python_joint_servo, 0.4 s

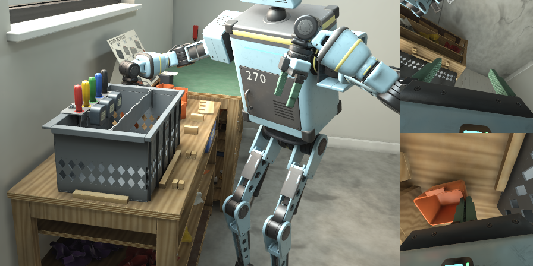R joints -8 65 24 102 67 -87 38, 316 -581 75, -1 -1 -100, 59 81 -1, 2. L joints 101 60 -48 133 -79 107 -146, 368 249 365, 16 -13 -98, 63 78 0, 110. Torso joints 443. Base. Camera 1423 911 703, -68 -64 -36, -70 71 5
right.servo_j([-0.136, 1.136, 0.419, 1.786, 1.163, -1.521, 0.659])
right.gripper.move(0.002)
left.servo_j([1.756, 1.045, -0.835, 2.320, -1.377, 1.873, -2.552])
left.gripper.move(0.110)
torso.move(0.443)
base.move(0.000, 0.000, 0.000)

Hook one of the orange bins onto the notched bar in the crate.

right.servo_j([-0.167, 1.168, 0.620, 1.876, 1.241, -1.704, 0.690])
right.gripper.move(0.000)
